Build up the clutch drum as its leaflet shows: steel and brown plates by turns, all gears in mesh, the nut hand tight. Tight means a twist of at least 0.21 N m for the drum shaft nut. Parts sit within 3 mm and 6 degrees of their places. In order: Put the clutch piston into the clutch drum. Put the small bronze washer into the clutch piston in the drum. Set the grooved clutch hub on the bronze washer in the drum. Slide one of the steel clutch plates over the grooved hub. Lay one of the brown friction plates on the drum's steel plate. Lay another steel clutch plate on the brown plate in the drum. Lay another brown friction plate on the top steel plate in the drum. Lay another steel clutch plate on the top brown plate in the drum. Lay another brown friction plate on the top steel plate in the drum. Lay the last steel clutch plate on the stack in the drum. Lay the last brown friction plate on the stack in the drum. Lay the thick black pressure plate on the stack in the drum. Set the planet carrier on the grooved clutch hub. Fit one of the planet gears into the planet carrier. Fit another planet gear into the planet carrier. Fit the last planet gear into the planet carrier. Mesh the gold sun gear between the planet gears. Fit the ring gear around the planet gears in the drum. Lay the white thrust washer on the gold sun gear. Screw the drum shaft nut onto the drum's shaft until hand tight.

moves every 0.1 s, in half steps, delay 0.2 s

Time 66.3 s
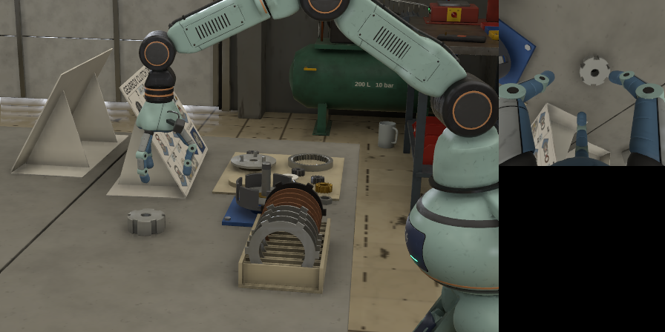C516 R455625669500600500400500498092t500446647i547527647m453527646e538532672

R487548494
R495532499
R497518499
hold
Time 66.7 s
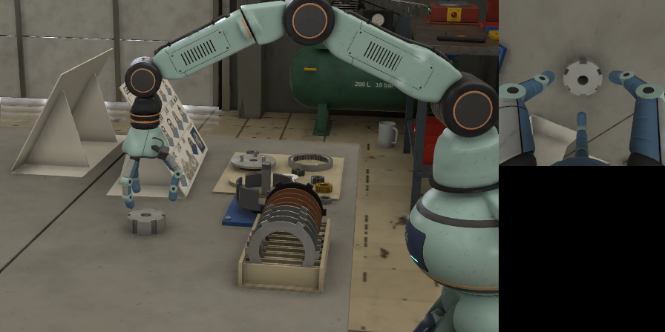C516 R449637667500600500400500500092t500446647i547527647m453527646e530544671

R500500500
hold
hold
hold
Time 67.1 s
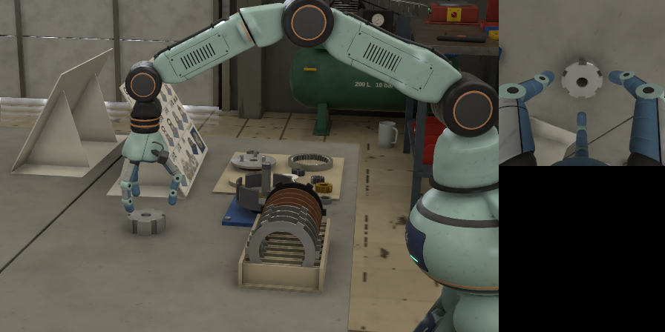C516 R449639667499600500400499500092t500446647i547527647m453527646e530545671

R500512500
R500526500499502498500
R500536500
R502540499
R502532499
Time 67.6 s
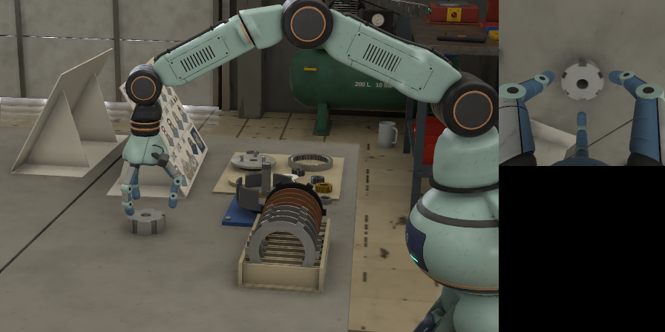C516 R449641667500600500400500501092t500446647i547527647m453527646e529546671

R500524500
R500512500
hold
hold
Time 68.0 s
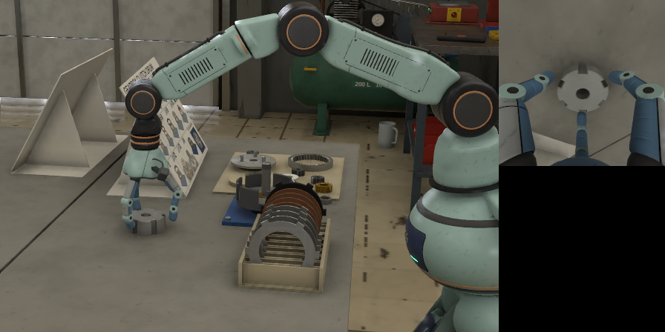C516 R449648666500600500400500501092t500446647i547527647m453527646e527550671

Rt500506500i495497500m506497500
Rt500512500i490494500m511494500
Rt500512500i490494500m511494500
Rt500512500i490494500m510494500
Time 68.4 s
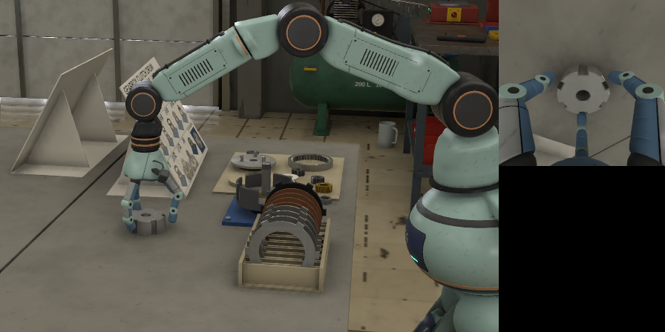C516 R449649666500600500400500501087t500449647i545526647m456526646e527550671

Rt500500499i498499500m501499500
Rt500502499i495497499m505497499
Rt500510498i487492497m513492497
Rt500513498i485491497m515491497
R500496500t500511498
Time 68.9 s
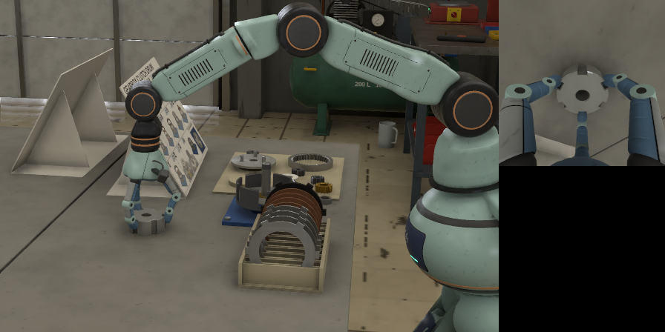C516 R449649666500600500400500501070t500457646i537522647m463522647e527550671

R500478500t500511498i486492497m513492497
R500454500
R509424504500502500500
R521402508500506500500
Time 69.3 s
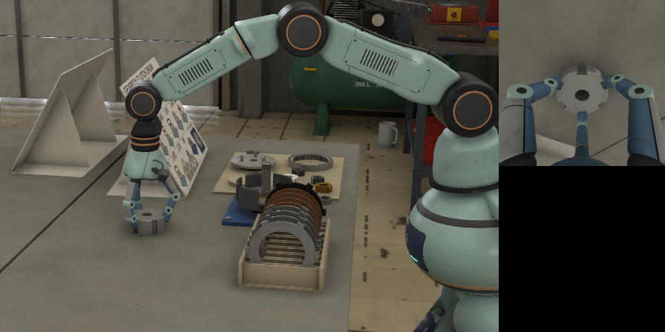C516 R449647666500600500400500501064t500460646i535520647m466520646e528549671

R548410518500514500500
R573430528500522500500
R590444533500528500500
R598452535499530498500
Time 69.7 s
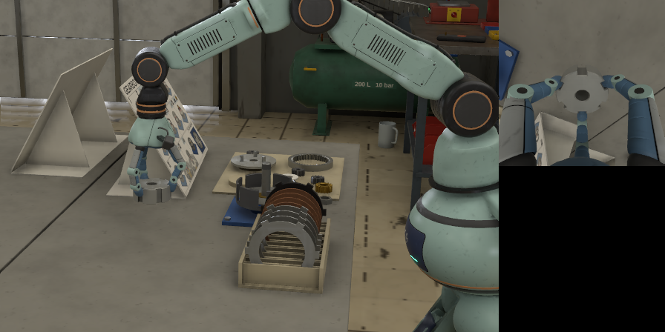C516 R454630668500600500400500506064t500461647i535520647m466520646e535536672

R599458536501530497500
R597460537501530497500
R600464538501530497500
R603470539499530498500
